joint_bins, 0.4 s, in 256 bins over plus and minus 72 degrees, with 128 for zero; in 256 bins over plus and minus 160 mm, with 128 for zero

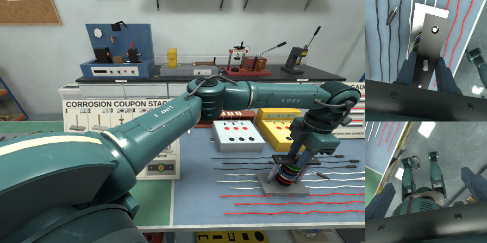R joints 133 30 -81 92 -48 115 -105, 335 -111 449, 0 0 -100, 0 -100 0, 110. L joints 94 7 -92 57 -86 91 3, 567 26 147, 0 0 -100, -74 -67 0, 31. Torso joints 393. Base. Head 44 34. Camera 93 61 500, 60 57 -56, 69 -72 0

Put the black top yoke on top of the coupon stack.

128 128 128 128 128 128 128 255 128 128 128 128 128 128 128 103 128 128 128 128 128 128
